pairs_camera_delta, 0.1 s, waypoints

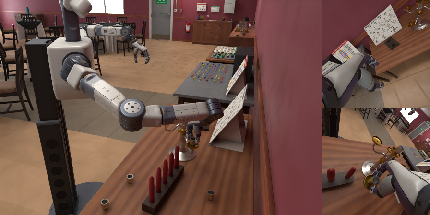R 150 149 1140, -1 91 41, -39 -38 84, 33, tips 15 23 124, 24 71 125, 6 71 125, -10 40 66, -21 39 60. L -140 -319 1714, -2 92 40, -97 -11 21, 55, tips 15 -12 125, 24 -82 125, 6 -82 126, -10 -40 66, -21 -39 59. Base. Camera 769, 2 -92 -40

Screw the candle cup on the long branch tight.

R: position x=+0 y=+0 z=-1 rotation rx=-0.9 ry=-10.6 rz=-4.4 grip=-7 thumb thumb_x=+0 thumb_y=+4 thumb_z=+0 index index_x=+0 index_y=-3 index_z=+0 middle middle_x=+0 middle_y=-3 middle_z=+0 ring ring_x=+0 ring_y=+0 ring_z=-1 little little_x=-1 little_y=+0 little_z=+0 | L: position x=+0 y=+0 z=+0 rotation rx=-0.1 ry=+0.5 rz=+0.2 grip=+1 thumb thumb_x=+0 thumb_y=+0 thumb_z=+0 ring ring_x=+0 ring_y=+0 ring_z=+0 little little_x=+0 little_y=+0 little_z=-2 | base forward=+0 left=+0 turn_left=+0.0
